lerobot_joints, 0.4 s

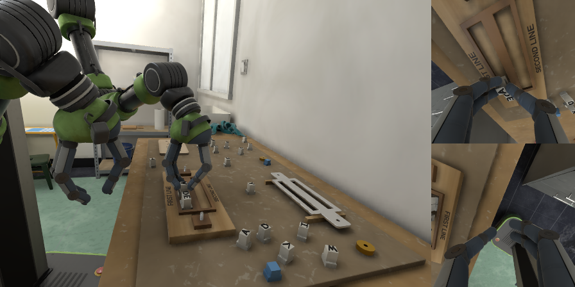R joints 24 -5 134 39 -107 131, 404 -293 895, 0 0 -100, -72 -69 0, 21, tips 0 -19 145, 12 18 146, -12 18 146. L joints -40 26 86 -8 -70 -147, 545 -194 869, -4 -25 -97, 97 -22 2, 8, tips 0 13 145, 12 -10 146, -12 -13 147. Torso joints 569. Base. Camera 596 -625 1080, 2 96 -27, 100 0 7
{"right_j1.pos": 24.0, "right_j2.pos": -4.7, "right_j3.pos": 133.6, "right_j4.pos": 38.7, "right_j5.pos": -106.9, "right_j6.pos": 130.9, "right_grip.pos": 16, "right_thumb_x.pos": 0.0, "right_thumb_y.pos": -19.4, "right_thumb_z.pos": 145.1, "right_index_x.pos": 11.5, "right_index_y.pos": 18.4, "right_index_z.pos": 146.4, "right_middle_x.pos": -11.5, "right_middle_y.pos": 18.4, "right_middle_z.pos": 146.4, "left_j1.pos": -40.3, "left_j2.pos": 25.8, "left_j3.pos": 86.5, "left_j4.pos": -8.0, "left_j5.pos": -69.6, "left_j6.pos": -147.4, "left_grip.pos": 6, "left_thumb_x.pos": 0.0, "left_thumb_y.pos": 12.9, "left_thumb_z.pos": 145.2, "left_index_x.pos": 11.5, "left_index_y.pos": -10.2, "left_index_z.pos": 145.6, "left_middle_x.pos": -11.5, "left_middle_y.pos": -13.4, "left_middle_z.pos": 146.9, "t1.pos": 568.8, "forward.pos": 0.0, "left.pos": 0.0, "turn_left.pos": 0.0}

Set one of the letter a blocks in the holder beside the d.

{"right_j1.pos": 24.0, "right_j2.pos": -4.7, "right_j3.pos": 133.5, "right_j4.pos": 38.7, "right_j5.pos": -106.9, "right_j6.pos": 130.9, "right_grip.pos": 17, "right_thumb_x.pos": 0.0, "right_thumb_y.pos": -19.6, "right_thumb_z.pos": 145.2, "right_index_x.pos": 11.5, "right_index_y.pos": 18.6, "right_index_z.pos": 146.1, "right_middle_x.pos": -11.5, "right_middle_y.pos": 18.6, "right_middle_z.pos": 146.1, "left_j1.pos": -40.2, "left_j2.pos": 25.6, "left_j3.pos": 86.2, "left_j4.pos": -8.0, "left_j5.pos": -69.1, "left_j6.pos": -147.4, "left_grip.pos": 0, "left_thumb_x.pos": 0.0, "left_thumb_y.pos": 9.7, "left_thumb_z.pos": 143.8, "left_index_x.pos": 11.5, "left_index_y.pos": -10.0, "left_index_z.pos": 145.4, "left_middle_x.pos": -11.5, "left_middle_y.pos": -8.1, "left_middle_z.pos": 145.1, "t1.pos": 568.8, "forward.pos": 0.1, "left.pos": 0.2, "turn_left.pos": 0.0}
